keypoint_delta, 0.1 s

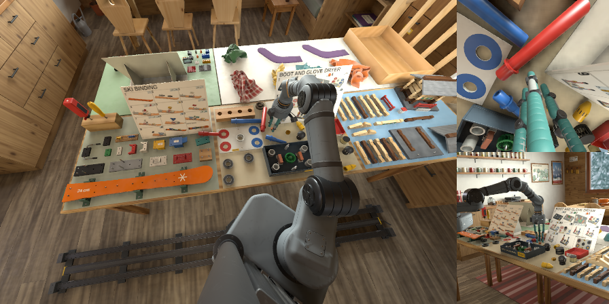R 275 799 557, 0 100 0, 12 0 99, 32. Base. Camera 826, 0 90 43, 100 0 0

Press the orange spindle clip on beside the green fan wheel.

R500512500500500500500500500 B500500500
